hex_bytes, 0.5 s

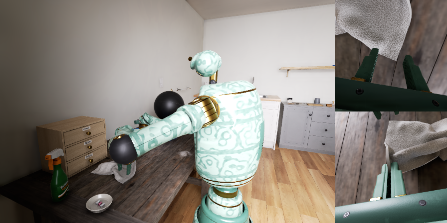R -171 429 1039, -14 67 -73, -97 5 23, 3. L -219 475 862, -10 98 19, 87 17 -45, 43. Base. Camera 539, 0 19 98, 100 0 0

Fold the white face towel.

800800800800800800F647B57E59D56816C7879947800800800
